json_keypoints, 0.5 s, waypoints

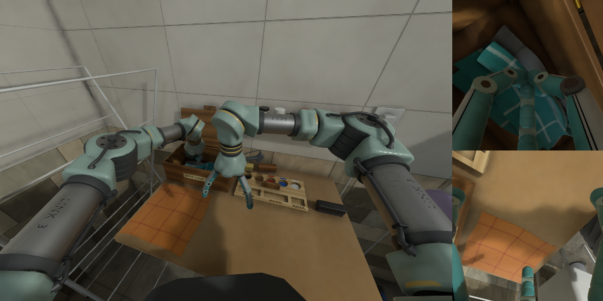R 455 -38 158, 0 0 -100, -94 34 -1, 142, tips 0 -82 147, 71 41 146, -71 41 146. L 748 111 81, 43 9 -90, 86 -36 37, 0, tips 0 8 146, 7 -4 146, -6 -4 146. Base. Head -3 33. Camera 116 -5 534, 83 -5 -55, -6 -100 0
{"right": {"points": [454.3, -37.4, 278.4, 531.0, -65.6, 158.8, 378.8, -9.8, 157.9], "thumb": [0.0, -82.2, 146.5], "index": [71.1, 41.3, 146.0], "middle": [-71.4, 41.1, 146.4]}, "left": {"points": [696.8, 100.6, 189.1, 756.8, 107.3, 84.9, 739.7, 114.5, 77.4], "thumb": [0.0, 7.6, 146.0], "index": [6.6, -3.6, 145.9], "middle": [-6.2, -3.7, 146.3]}, "base": [0.0, 0.0, 0.000], "head": [-0.058, 0.579]}

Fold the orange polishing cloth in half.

{"right": {"points": [454.4, -37.4, 278.3, 531.1, -65.6, 158.8, 378.9, -9.8, 157.9], "thumb": [0.0, -82.1, 146.6], "index": [71.0, 41.4, 146.1], "middle": [-70.9, 41.0, 146.1]}, "left": {"points": [673.0, 118.9, 255.5, 726.0, 128.8, 146.6, 691.9, 142.4, 137.8], "thumb": [0.0, 15.9, 146.6], "index": [13.8, -8.0, 146.4], "middle": [-13.7, -7.8, 147.0]}}
